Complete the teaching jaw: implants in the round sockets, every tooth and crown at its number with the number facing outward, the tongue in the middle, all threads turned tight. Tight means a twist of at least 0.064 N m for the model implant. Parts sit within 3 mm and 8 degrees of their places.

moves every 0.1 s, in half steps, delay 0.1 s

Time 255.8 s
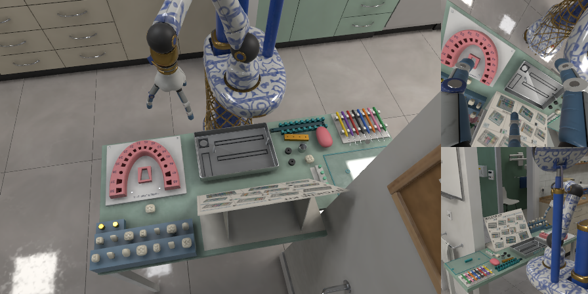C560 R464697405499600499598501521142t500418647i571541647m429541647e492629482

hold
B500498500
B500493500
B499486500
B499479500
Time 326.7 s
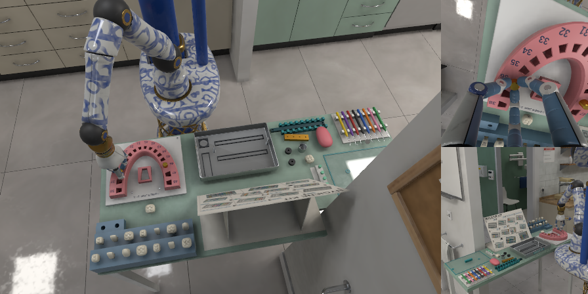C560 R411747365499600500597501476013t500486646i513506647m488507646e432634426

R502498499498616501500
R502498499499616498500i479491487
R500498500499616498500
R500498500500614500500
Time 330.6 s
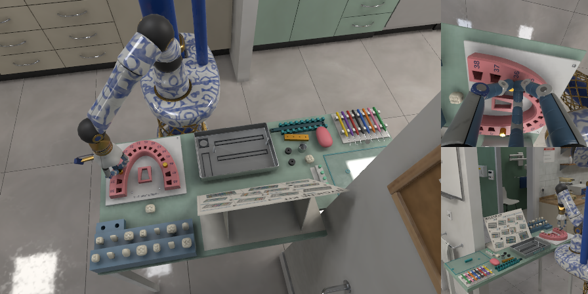C560 R409746366498600499517501598003t500491644i504503643m494512645e459639415

R512508494501478497500t500490502i512507503m491498501
R511506495502454499500t500487502i515508503m487499502
R507506496500428500500t500488502i514508503m484499503
R502504499500408500500i507504501m488501502
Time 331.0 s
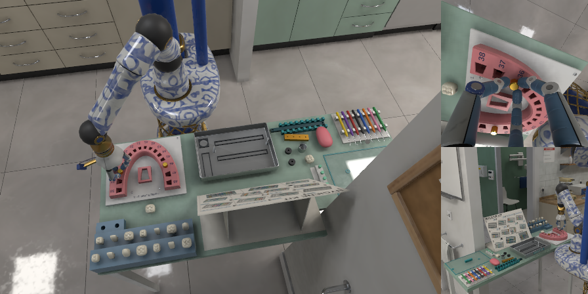C560 R411747365499600499485501599025t500479646i517510646m484511646e457638415

R499500503500398500500t500498501m495500501
R500498500500396500500t500501500m499500500
R500500500500396500500i499500500m502499500
R500500500500396500500
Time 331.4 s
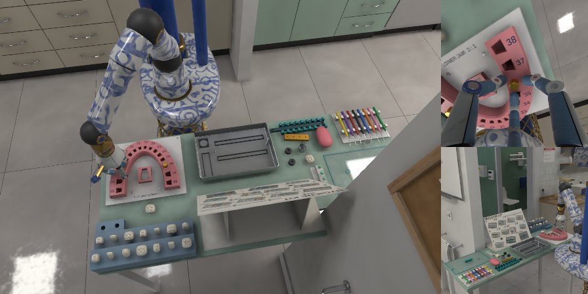C560 R411747365499600499419500559031t500477647i520512646m479512647e451636418

R501498502500416500500
R500498500500460500500
hold
hold
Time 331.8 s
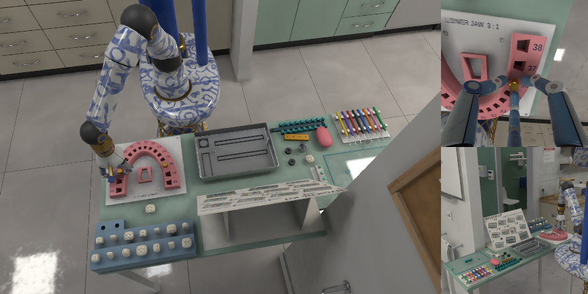C560 R411747365499600499403499524029t500478647i519512646m481511647e448635420

R500500500500500500500
Rt500505500i496497500m505497500
R501500502500502500500
R501500502500504500500t500505500i496497500m505497500
R500498500500506500500t500505500i496497500m505497500
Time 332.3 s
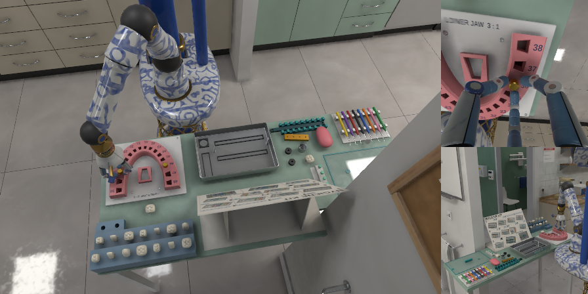C560 R411747365499600499403499524021t500482647i516509647m484509647e449635420

R500500500502518499500t500505500i496498500m505497500
R500500500500540500500t500503500i496498500m501499499
R499500498500566500500t500502499i499500499m503498498
R500500500500592500500t500507496i492496495m510493494
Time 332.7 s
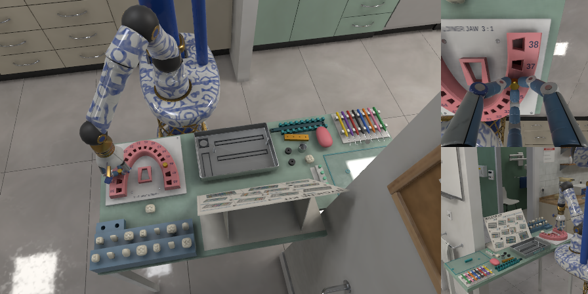C560 R411747365499600499411499546015t500484648i514507647m487509648e451636418

R500500500500608500500t500513493i484492491m517489490
R500500500500614500500t500517491i480489488m521485486
R497500499500590500500i479492488m518483486
R497498499500546500500t500512494i483498492m510484491
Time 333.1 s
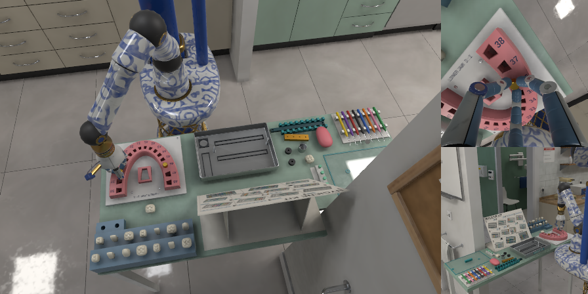C560 R411747365499600500470500595012t500486646i514502645m492511646e456638415

Rt500512494i483500492m509481491
R500498500500502500500t500514493i481500491m510479489
Rt500516492i479499490m512477488
Rt500516491i478499489m513476486
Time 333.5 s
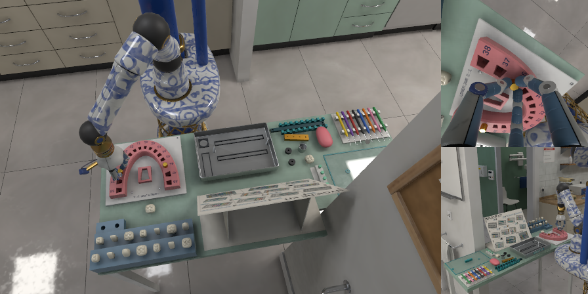C560 R411747365499600500482500598012t500486646i512503645m491512646e456638415

Ri478500489m512475486
Rm512474486
R502498499
Ri478501489m512473486
hold
Rt501517491i478503490
hold
Rt501513493i482501492m511478489
Rt500505498i493500498m505493497
Rt500499500i501500500m499500500
Rt500499500m499500500
Rt500498500i501501500m498500500
Rt500498499i501501499m498500499
Rt500495500i503504500m494501500
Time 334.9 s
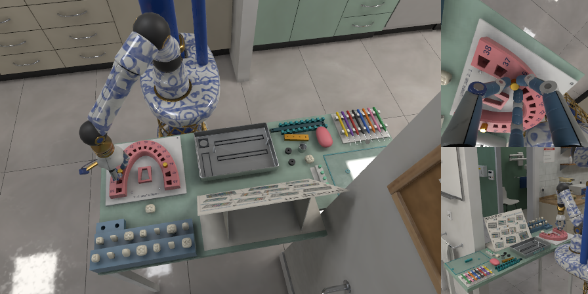C560 R411747365499600500482500598017t500484646i516503646m490514647e457638415

Rt500494500i505507500m490501499
Ri505507500m492499500
Ri502504501m495498500
R500498500i501502501
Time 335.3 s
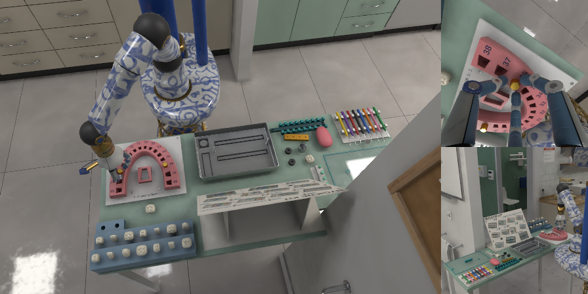C560 R411747365499600500482500598029t500478646i520510646m481513646e457638415

R500486500i500501501
R502470499500494500500m500499500
R506458490498474501500
R512452476498452501500
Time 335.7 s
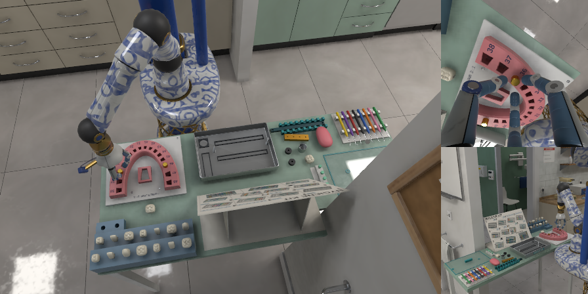C560 R412741364499600499474501596030t500478646i520511647m480512646e457636419

R520464456498430501500
R528480441496414500500
R530490435496410500500
R529492438495410503500
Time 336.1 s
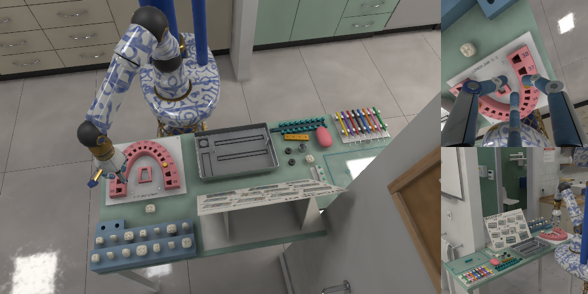C560 R418735353500600497423502564030t500478646i520511647m481512646e455637417

R530492440495408503500
R529492443495406503500
R526494446493406504500
R526494446494408505500
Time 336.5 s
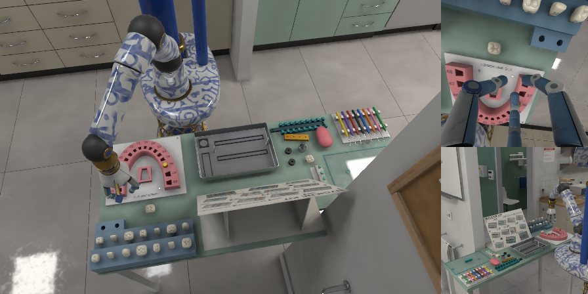C560 R424733340500600493400500497029t500478646i520511647m481512646e452639413

R526494446494410505500
R527492443494408505500
R527492443495408507500
R529492443493408508500
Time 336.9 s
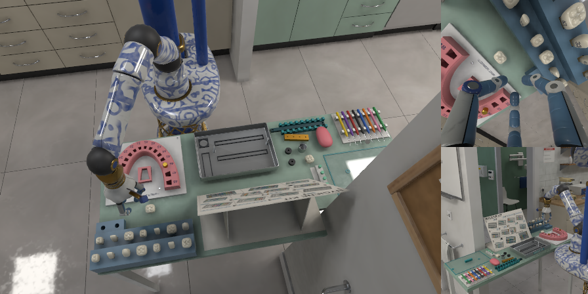C560 R431732327501600490426494433029t500478646i520511647m481511646e450644408

R531494437493410508500
R532494434494410510500
R527508443493420508500
R522524455495436507500
